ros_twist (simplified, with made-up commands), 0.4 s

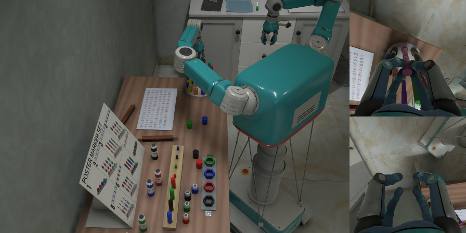R 345 -323 221, 0 0 -100, 20 98 0, 32, tips 0 -22 123, 22 0 123, 0 23 123, -22 0 123. L 550 12 157, 2 -10 -100, 36 -93 10, 11, tips 0 11 122, 14 0 123, 0 -13 122, -11 0 122. Base. Camera -642 1132 1259, 57 -45 -68, -65 -76 -4

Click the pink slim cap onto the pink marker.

right_twist: {linear: {x: 0.000, y: 0.000, z: 0.000}, angular: {x: 0.00, y: 0.00, z: 0.00}}
right_gripper: {position: 0.032}
right_thumb: {thumb_x: 0.000, thumb_y: 0.000, thumb_z: 0.000}
right_index: {index_x: 0.000, index_y: 0.000, index_z: 0.000}
right_middle: {middle_x: 0.000, middle_y: 0.000, middle_z: 0.000}
right_ring: {ring_x: 0.000, ring_y: 0.000, ring_z: 0.000}
left_twist: {linear: {x: 0.000, y: 0.000, z: -0.047}, angular: {x: 0.00, y: 0.00, z: 0.00}}
left_gripper: {position: 0.000}
left_thumb: {thumb_x: 0.000, thumb_y: 0.000, thumb_z: 0.000}
left_index: {index_x: -0.002, index_y: 0.000, index_z: -0.003}
left_middle: {middle_x: 0.002, middle_y: 0.001, middle_z: -0.002}
left_ring: {ring_x: 0.000, ring_y: 0.000, ring_z: 0.000}
cmd_vel: {linear: {x: 0.000, y: 0.000}, angular: {z: 0.000}}
